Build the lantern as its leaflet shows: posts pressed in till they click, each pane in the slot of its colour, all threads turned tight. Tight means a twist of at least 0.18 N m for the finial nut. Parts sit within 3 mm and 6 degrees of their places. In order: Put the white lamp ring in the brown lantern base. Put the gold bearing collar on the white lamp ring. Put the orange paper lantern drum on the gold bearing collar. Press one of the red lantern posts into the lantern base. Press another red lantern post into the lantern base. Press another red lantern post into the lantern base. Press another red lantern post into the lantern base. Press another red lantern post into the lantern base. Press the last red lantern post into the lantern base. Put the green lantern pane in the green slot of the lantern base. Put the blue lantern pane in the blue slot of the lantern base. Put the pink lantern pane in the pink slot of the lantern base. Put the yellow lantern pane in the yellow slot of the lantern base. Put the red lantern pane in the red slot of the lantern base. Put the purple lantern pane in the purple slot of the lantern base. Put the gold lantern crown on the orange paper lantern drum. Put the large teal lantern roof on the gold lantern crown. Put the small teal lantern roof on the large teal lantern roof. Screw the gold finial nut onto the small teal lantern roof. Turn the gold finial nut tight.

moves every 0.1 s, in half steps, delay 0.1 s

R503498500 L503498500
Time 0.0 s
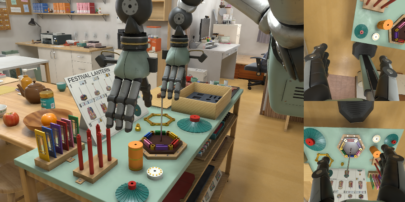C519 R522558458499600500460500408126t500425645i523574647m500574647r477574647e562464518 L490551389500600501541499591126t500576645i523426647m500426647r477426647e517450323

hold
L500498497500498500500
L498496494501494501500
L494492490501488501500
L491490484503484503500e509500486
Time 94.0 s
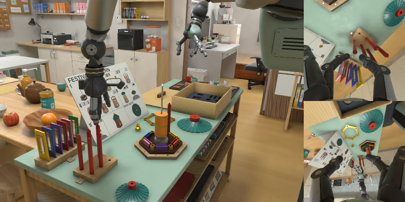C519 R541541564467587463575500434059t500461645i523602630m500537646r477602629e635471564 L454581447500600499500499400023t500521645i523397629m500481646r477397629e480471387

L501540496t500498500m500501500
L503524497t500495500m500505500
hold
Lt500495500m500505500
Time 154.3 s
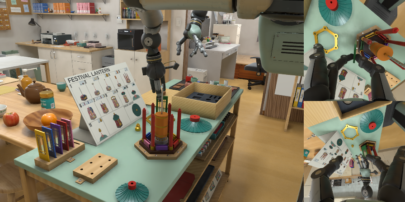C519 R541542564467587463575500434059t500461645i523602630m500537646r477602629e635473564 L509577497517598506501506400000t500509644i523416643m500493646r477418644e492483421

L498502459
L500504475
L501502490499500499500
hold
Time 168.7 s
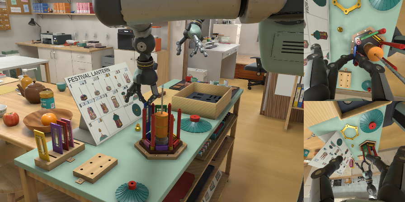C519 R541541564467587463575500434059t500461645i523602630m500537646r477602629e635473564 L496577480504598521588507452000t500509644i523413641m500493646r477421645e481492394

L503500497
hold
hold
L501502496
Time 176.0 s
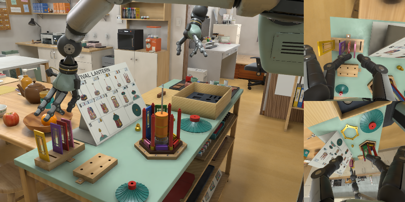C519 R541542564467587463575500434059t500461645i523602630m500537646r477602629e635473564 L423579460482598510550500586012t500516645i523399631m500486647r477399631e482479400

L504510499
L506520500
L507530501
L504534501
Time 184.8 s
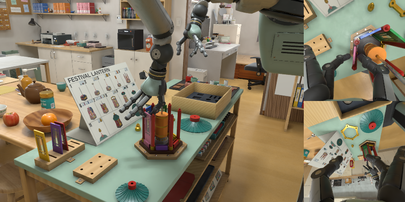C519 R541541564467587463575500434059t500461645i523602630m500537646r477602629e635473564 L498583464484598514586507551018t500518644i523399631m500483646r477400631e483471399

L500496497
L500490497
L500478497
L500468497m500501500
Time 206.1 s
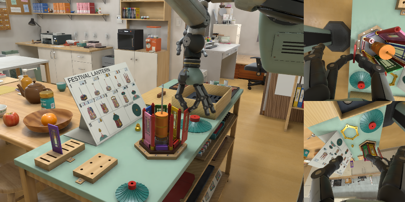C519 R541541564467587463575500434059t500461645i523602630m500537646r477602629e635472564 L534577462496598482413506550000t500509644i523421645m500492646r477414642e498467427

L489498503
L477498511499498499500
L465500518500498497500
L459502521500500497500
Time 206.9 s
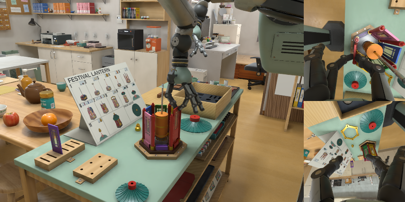C519 R541542564467587463575500434059t500461645i523602630m500537646r477602629e635472564 L525578468498598481413508549000t500509644i523421645m500492646r477414642e497468426

hold
hold
L503502497
L504506496
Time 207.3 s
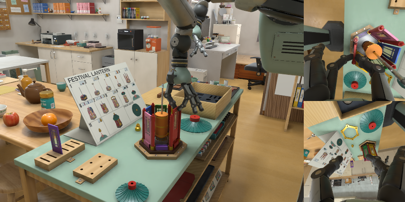C519 R541541564467587463575500434059t500461645i523602630m500537646r477602629e635472564 L525578468498598481413508549000t500509644i523421645m500492646r477414642e497468426

L504510496
L503512497
L501508499
hold
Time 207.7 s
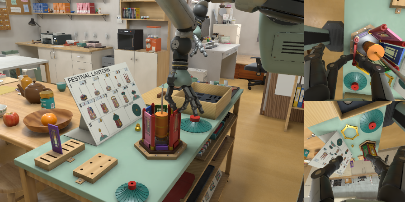C519 R541541564467587463575500434059t500461645i523602630m500537646r477602629e635472564 L525580468498598481413508549000t500509644i523421645m500492646r477414642e497469426

hold
L503510494
L503518494
L504514496
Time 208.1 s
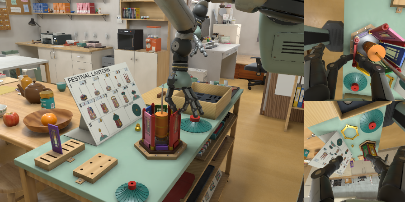C519 R541541564467587463575500434059t500461645i523602630m500537646r477602629e635472564 L525582467498598481413508549000t500509644i523421645m500492646r477414642e497470427

hold
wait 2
L500498497t500491496m500515493
Lt500501500m500501500
Lm500499500
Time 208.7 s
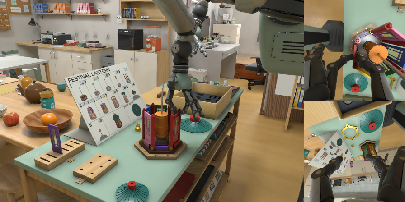C519 R541541564467587463575500434059t500461645i523602630m500537646r477602629e635472564 L526583468498598481413508549000t500509644i523421645m500492646r477414642e498472427

hold
Lt500500499m500500499
Lt500501499m500500499
Lt500505500i500498499m500496500r500499499
Lt500509501i500488493m500492500r500492494
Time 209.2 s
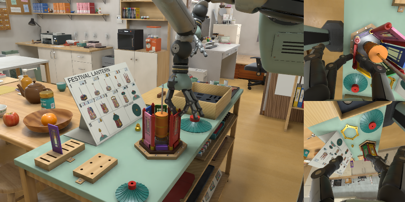C519 R541541564467587463575500434059t500461645i523602630m500537646r477602629e635472564 L525583468498598481413508549004t500511644i523421645m500490646r477414642e498472427

Lt500507501i500485491m500493500r500491494
Li500484490m500496500r500489492
Li500486490r500490492
Lr500495495
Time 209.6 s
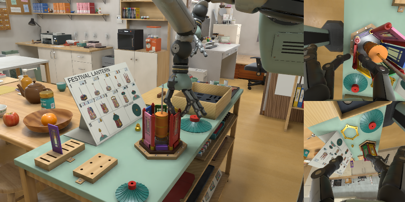C519 R541541564467587463575500434059t500461645i523602630m500537646r477602629e635472564 L525583468498598481413508549017t500518645i523408637m500483646r477405635e498472427

Li500494495r500493494
hold
hold
L500494497r500498498
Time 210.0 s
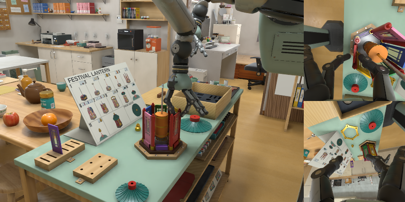C519 R541541564467587463575500434059t500461645i523602630m500537646r477602629e635472564 L525583468498598481413508549018t500519645i523399630m500483646r477400631e498472427

L500488497
L500478497
L503468497t500498500m500501500
L504456493500504500500t500498499m500502499
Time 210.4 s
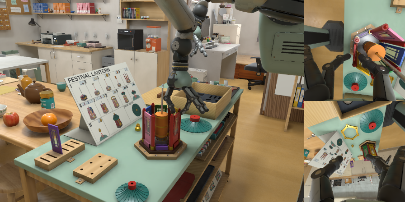C519 R541541564467587463575500434059t500461645i523602630m500537646r477602629e635472564 L525580468498598481413507549018t500519645i523398630m500483646r477398629e497470426

L506454483499510499500t500493498i500502502m500510497r500503502
L503466466500522500500t500498500i500499499m500502500r500499500e496468482
L497484449500534500500t500495499i500501501m500506499r500501501e493470476
L469496444500540500500t500501501i500499499m500497502r500498498e484474465
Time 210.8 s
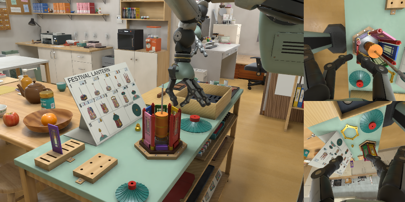C519 R541542564467587463575500434059t500461645i523602630m500537646r477602629e635472564 L526572463496598482420507559009t500515644i523398630m500488645r477399630e497463423

L433502448501542501500r500499499
L405504459501544501500
L385502471501544504500
L374502482501544504500
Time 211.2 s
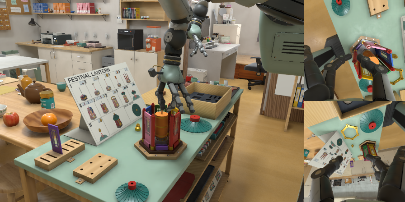C519 R541541564467587463575500434059t500461645i523602630m500537646r477602629e635472564 L510573453489598485443506582011t500515645i523398629m500486647r477398629e492458413

L368502488501546504500t500501500
L370502492503548503500
L368500493503548503500e470526439
L368502493503548503500e469540441
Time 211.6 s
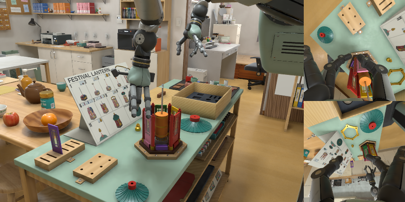C519 R541542564467587463575500434059t500461645i523602630m500537646r477602629e635472564 L481573451482598492474503597012t500516645i523398629m500486647r477398629e488456400

L366504493504548501500e473544445
L366502496504548501500e480540458
L368502496501548501500e486540475
L373500498501546501500e490538493
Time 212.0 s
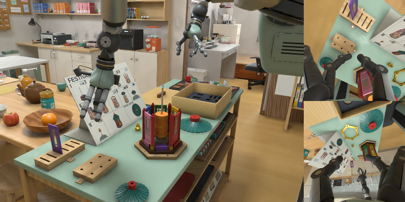C519 R541541564467587463575500434059t500461645i523602630m500537646r477602629e635472564 L451574450481598501510501599013t500516645i523398629m500486647r477398629e482465388

L378498500503544500500e493540507
L390502500501540501500e496546521
L408508499501536501500e500546534
L436516499501524501500
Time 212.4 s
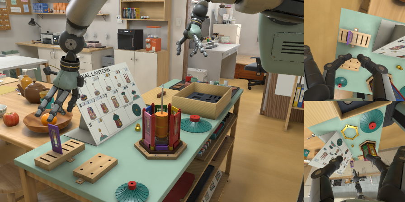C519 R541541564467587463575500434059t500461645i523602630m500537646r477602629e635472564 L427574450481598507538501593013t500516645i523398629m500486647r477398629e480473388

L465522499501514501500
L486518500
L497510497
L503504497
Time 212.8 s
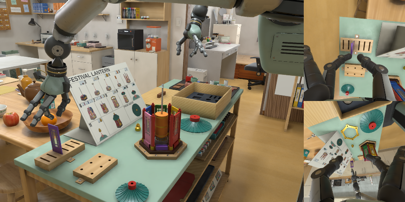C519 R541542564467587463575500434059t500461645i523602630m500537646r477602629e636472564 L417579450482598510549500587013t500516645i523398629m500486647r477398629e481479393

L503500497500502500500
hold
hold
L500508494
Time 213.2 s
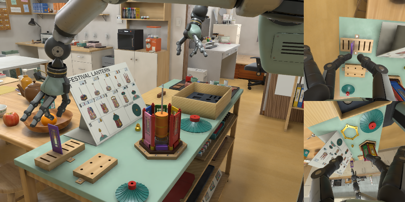C519 R541541564467587463575500434059t500461645i523602630m500537646r477602629e636472563 L417579450482598510550500587013t500516645i523398629m500486647r477398629e481479394

L497518489
L497528486
L496530487501500501500
L499528490
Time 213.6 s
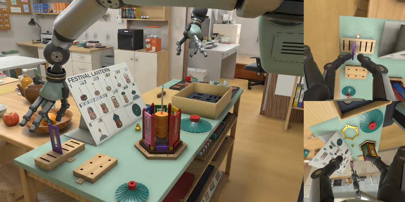C519 R541541564467587463575500434059t500461645i523602630m500537646r477602629e636472564 L416584448482598510550500587013t500516645i523398629m500486647r477398629e481482394

L500522494t500499500m500502500
L501512496t500495500m500505500
hold
Lt500495500m500505500
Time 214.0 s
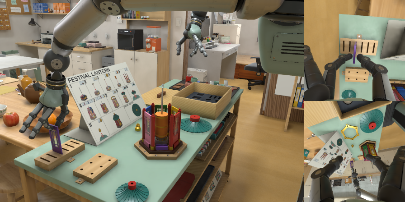C519 R541541564467587463575500434059t500461645i523602630m500537646r477602629e636472564 L416588448482598510550500587008t500514645i523398629m500489647r477398629e481485394

Lt500495500m500505500
Lt500495500m500505500
Lt500497498m500506497
Lt500490495i500504504m500517491r500503503
Lt500484491i500506505m500526484r500506505
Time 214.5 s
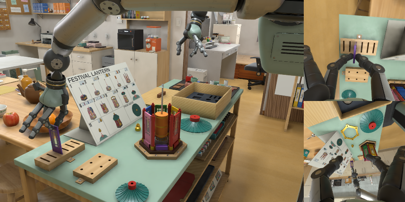C519 R541541564467587463575500434059t500461645i523602630m500537646r477602629e636472563 L416588448482598510550500587002t500511645i523398629m500491648r477398629e480485394

Lt500482491i500506505m500527484
Lt500482491i500506505r500506505
L503496497i500506505r500506505
L503490497i500507505r500507505
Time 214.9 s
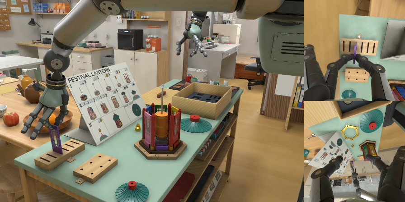C519 R541541564467587463575500434059t500461645i523602630m500537646r477602629e636472564 L416588448482598510550500587000t500510644i523403634m500493646r477403634e481485394

L500480497r500507504
L501470496r500507504
L504460496i500504503r500507504
L510452496501498499500i500505503r500507504
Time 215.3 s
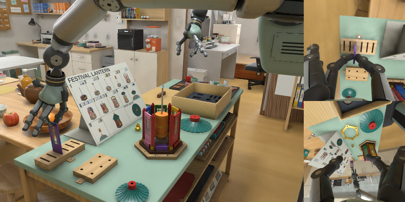C519 R541541564467587463575500434059t500461645i523602630m500537646r477602629e636472564 L416585448482598510550500587000t500509644i523410639m500493646r477411639e480483393

L534458497501494499500i500504502r500507504
L559470494500490500500i500501500r500506503
L585486491499488501500i500501500r500505502
L602498491499484501500i500504502
